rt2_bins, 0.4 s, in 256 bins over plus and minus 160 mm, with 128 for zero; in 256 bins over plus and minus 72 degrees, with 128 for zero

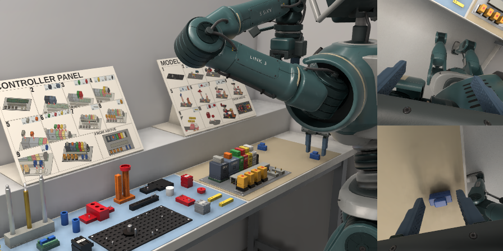R 243 -432 834, 0 0 -100, -99 16 0, 54. L 165 154 1195, 0 0 -100, 0 -100 0, 110. Base. Camera -240 1248 1416, 52 -81 -28, -84 -54 0

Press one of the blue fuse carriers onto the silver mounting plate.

0 128 128 118 128 128 128 223 128 128 128 128 128 128 0 128 128 128
